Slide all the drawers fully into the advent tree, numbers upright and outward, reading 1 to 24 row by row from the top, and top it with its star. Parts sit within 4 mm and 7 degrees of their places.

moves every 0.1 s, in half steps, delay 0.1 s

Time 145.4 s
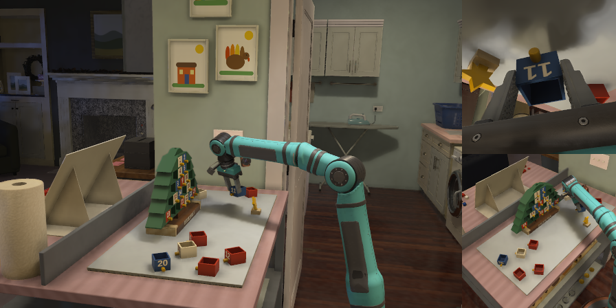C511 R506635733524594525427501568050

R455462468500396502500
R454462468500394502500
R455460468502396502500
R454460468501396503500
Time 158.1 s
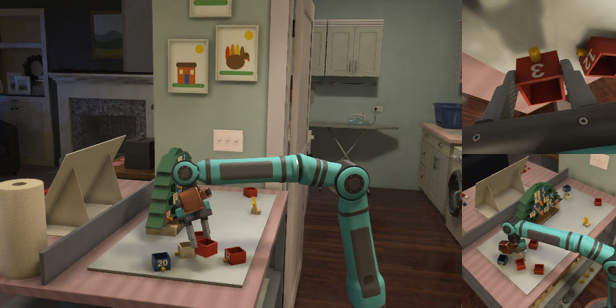C511 R479637591522594473578500562050

R487448614501604502500
R488448612501604502500
R487448612501602501500
R487448611500602500500
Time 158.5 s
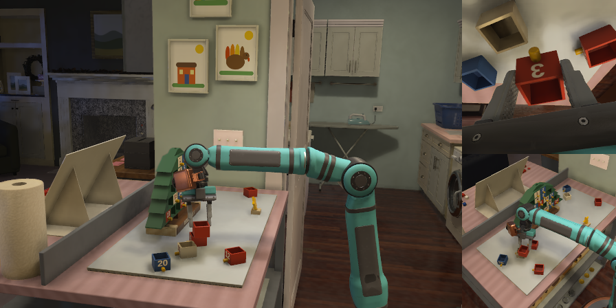C511 R477629607505594466599500514050

R486448612500602500500
R485448613502602501500
R485448613502604500500
R486448612502604500500
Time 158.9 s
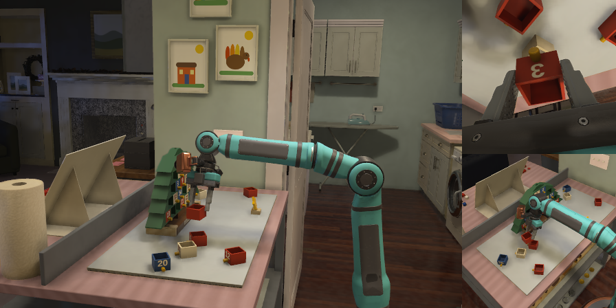C511 R474621625486594468590499456050

R486448612502604500500
R486448611502602501500
R486448610503602501500
R484450608503600501500
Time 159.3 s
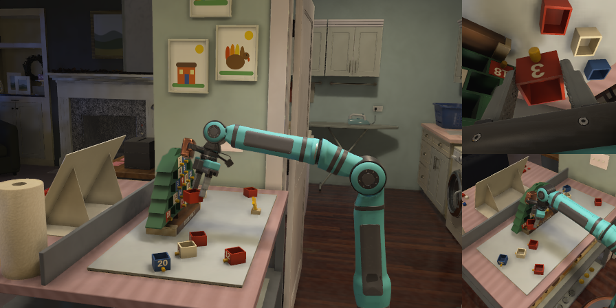C511 R471612647470594484543499410050

R481452602503594500500
R478460588503578500500
R478468569503560499500
R480480544503538499500
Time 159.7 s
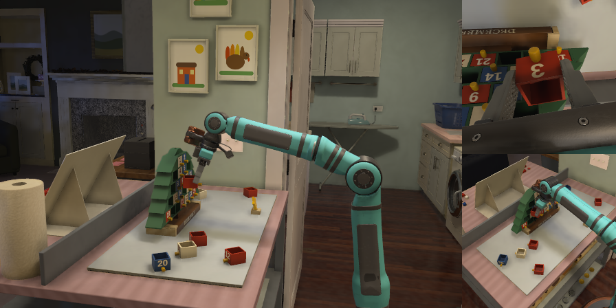C511 R468604663466594501492499400050

R484488524503522499500
R489494509
hold
hold
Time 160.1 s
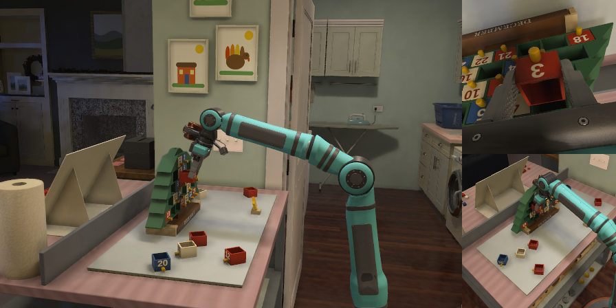C511 R465603668467594507479500402050

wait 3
R502498499
hold
R503498497
hold
R502498499
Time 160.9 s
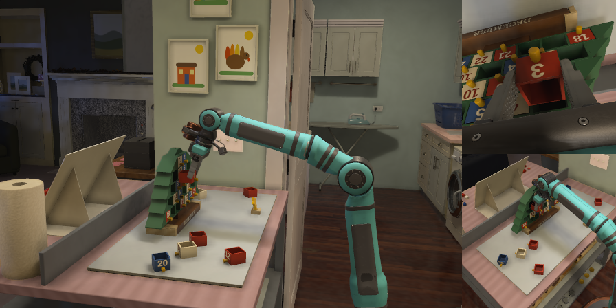C511 R465603667467594507479500402050

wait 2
R491498502
R482498504
R474498505499498502500
R476498506
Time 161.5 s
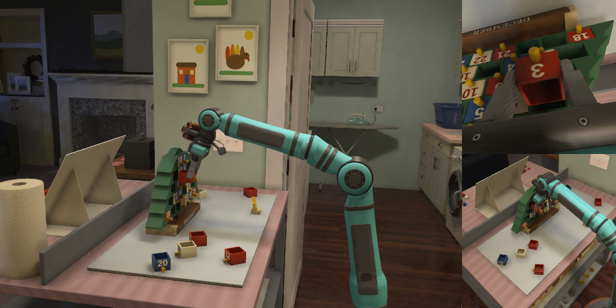C511 R463603668467594507479500402050

R478498504
R480496505
R474496505
R465498507
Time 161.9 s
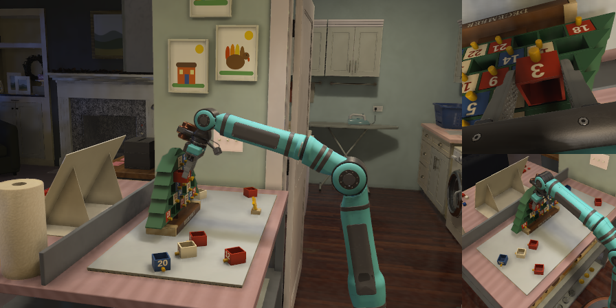C511 R459603669466594507480500402050

R462498508
R465498507
hold
hold
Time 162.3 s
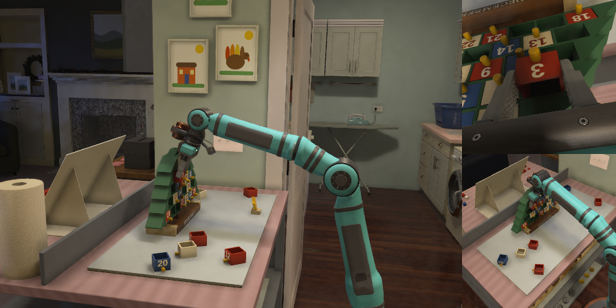C511 R453603670467594507480500402050

R500498500
hold
hold
R502498501500500500510
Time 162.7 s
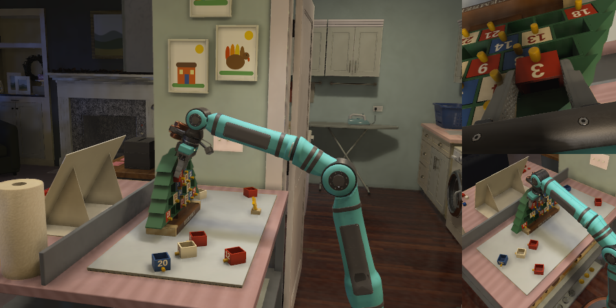C511 R452603670466594507480500402050

R502498499500500500508
hold
hold
R506498500
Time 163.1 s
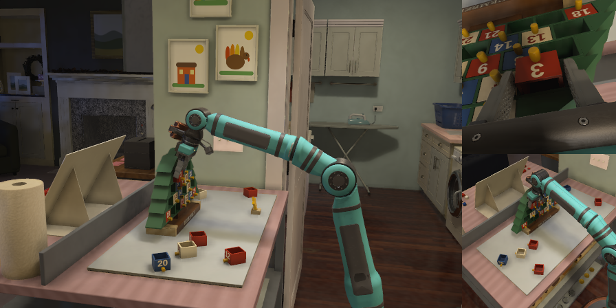C511 R452603670466594507480500402058

R522498496502500509500
R540500492505500520500
R542498491506500531500
R532496493507500539500
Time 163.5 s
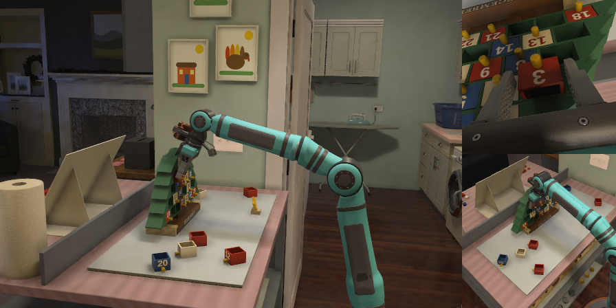C511 R456603669459591508480500402058

R515498499508500542500
R504500501509502544463
R500498500509502541500
R494496501507500535500
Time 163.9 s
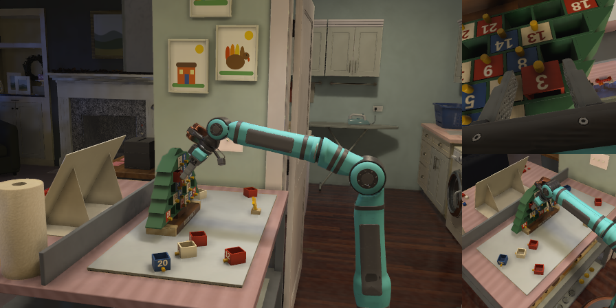C511 R458603669441579512480500402044

R484496503505500522500
R474498507
R468498506
R470498505
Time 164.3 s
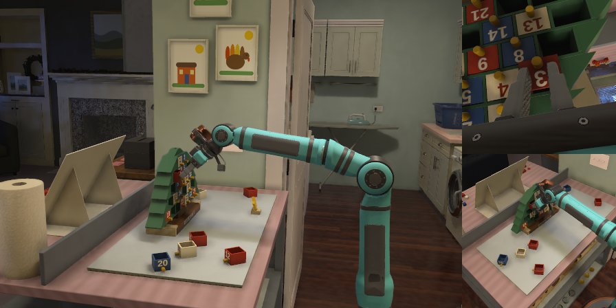C511 R454603670431571514479500402021

R480496503
R488496502
hold
hold
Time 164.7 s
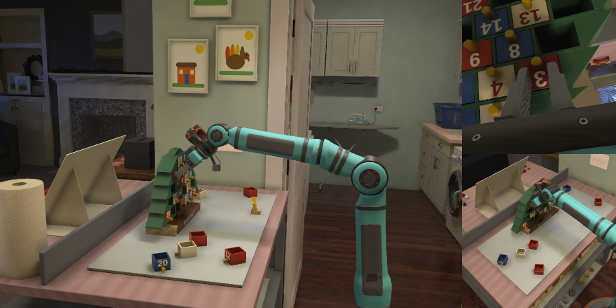C511 R451603670431571514479500402021

hold
hold
R514498497500508498500
R526500493498518496505
R543506481496536490500
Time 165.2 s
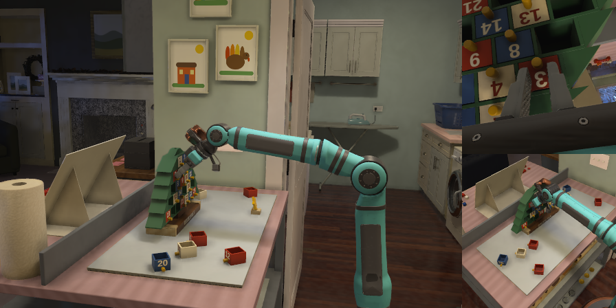C511 R452603670432572516476500403025

R550514472494554486511
R547528462491574480500
R542536455488588477510
R531544451481598477500
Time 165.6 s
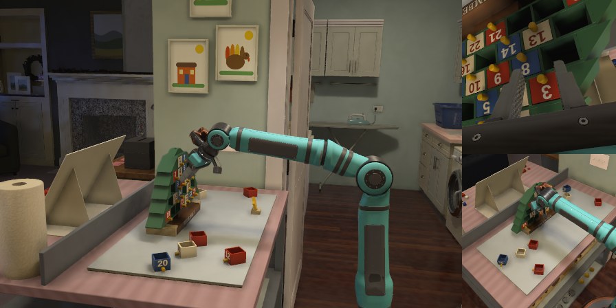C511 R459607664449579535443499418046

R525548448478604478511
R521552446474606482500
R520554442471606485506
R522554442470606489500
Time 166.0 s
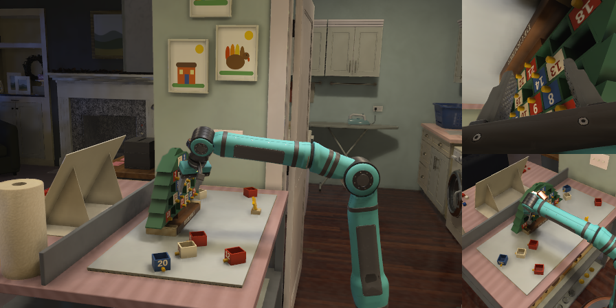C511 R463616656482588543406498465063

R521552443469606493500
R521554444467606498500
R520554445467606502500
R522554444468606508500
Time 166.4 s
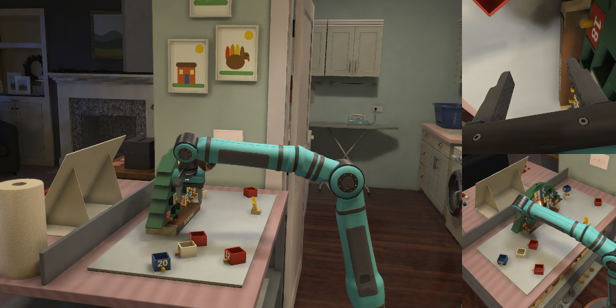C511 R466625646506595530403498525063

R520552443469606513503
R519554445471606518500
R519554444474604520500
R518552450479596522500
